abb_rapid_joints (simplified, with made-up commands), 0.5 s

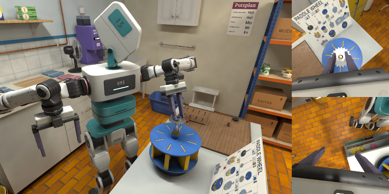R joints 109 83 -84 120 -75 110 -140, 328 -383 260, 0 0 -100, 0 100 0, 128. L joints 113 39 -88 110 90 -89 -114, 494 130 311, 42 -4 -91, -9 -100 0, 37. Torso joints 384. Base. Camera 974 -443 768, -72 54 -44, 59 80 3
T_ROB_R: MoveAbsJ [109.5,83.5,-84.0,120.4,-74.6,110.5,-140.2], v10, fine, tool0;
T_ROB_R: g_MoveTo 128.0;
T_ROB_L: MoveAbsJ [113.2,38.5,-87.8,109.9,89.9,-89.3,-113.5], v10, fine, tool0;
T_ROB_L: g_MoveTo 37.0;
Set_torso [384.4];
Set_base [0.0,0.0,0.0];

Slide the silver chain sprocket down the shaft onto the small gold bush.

T_ROB_L: MoveAbsJ [112.5,38.7,-88.1,110.5,89.0,-88.7,-113.0], v20, fine, tool0;
T_ROB_L: g_MoveTo 0.2;
Set_base [0.1,0.0,0.0];
